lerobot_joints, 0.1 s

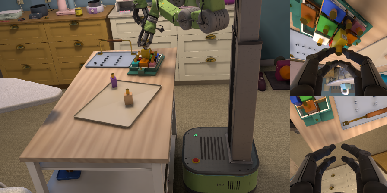R joints 27 -6 84 35 61 -149 54, 483 -402 206, 0 0 -100, 94 -34 -1, 14, tips 18 -15 146, 18 15 147, -18 15 146, -18 -15 146. L joints -54 -14 83 32 11 -115 22, 442 -111 145, 42 18 -89, -40 92 0, 11, tips 18 13 146, 18 -14 146, -18 -6 143, -18 6 142. Torso joints 724. Base. Camera 136 1559 768, 17 -85 -49, -99 -14 -9
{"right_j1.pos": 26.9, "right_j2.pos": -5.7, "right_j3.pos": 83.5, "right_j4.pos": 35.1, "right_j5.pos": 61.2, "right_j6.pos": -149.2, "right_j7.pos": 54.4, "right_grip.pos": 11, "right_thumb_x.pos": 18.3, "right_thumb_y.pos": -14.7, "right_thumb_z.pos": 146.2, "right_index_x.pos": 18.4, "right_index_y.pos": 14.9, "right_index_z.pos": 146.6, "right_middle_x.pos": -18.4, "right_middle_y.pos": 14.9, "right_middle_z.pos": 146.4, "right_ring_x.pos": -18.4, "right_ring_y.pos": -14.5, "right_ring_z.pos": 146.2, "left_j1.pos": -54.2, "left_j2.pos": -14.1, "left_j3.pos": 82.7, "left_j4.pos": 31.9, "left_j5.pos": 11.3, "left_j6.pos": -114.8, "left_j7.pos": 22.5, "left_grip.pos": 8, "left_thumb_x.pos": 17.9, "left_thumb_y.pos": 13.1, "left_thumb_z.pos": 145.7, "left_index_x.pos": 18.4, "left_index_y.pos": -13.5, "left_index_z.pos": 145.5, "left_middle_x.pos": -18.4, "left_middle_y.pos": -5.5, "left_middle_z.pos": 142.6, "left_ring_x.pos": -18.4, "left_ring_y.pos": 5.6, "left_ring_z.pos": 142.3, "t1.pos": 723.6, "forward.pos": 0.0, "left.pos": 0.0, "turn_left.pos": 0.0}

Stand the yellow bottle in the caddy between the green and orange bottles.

{"right_j1.pos": 26.9, "right_j2.pos": -5.6, "right_j3.pos": 83.5, "right_j4.pos": 35.1, "right_j5.pos": 61.3, "right_j6.pos": -149.2, "right_j7.pos": 54.3, "right_grip.pos": 11, "right_thumb_x.pos": 18.3, "right_thumb_y.pos": -14.4, "right_thumb_z.pos": 146.4, "right_index_x.pos": 18.4, "right_index_y.pos": 15.0, "right_index_z.pos": 146.9, "right_middle_x.pos": -18.4, "right_middle_y.pos": 14.5, "right_middle_z.pos": 146.5, "right_ring_x.pos": -18.4, "right_ring_y.pos": -14.6, "right_ring_z.pos": 146.2, "left_j1.pos": -54.3, "left_j2.pos": -14.4, "left_j3.pos": 82.0, "left_j4.pos": 32.2, "left_j5.pos": 10.8, "left_j6.pos": -113.4, "left_j7.pos": 22.0, "left_grip.pos": 0, "left_thumb_x.pos": 18.0, "left_thumb_y.pos": -1.2, "left_thumb_z.pos": 139.1, "left_index_x.pos": 18.4, "left_index_y.pos": 8.2, "left_index_z.pos": 135.6, "left_middle_x.pos": -18.4, "left_middle_y.pos": 6.2, "left_middle_z.pos": 136.7, "left_ring_x.pos": -18.4, "left_ring_y.pos": -6.2, "left_ring_z.pos": 136.6, "t1.pos": 723.7, "forward.pos": 0.0, "left.pos": 0.0, "turn_left.pos": 0.0}
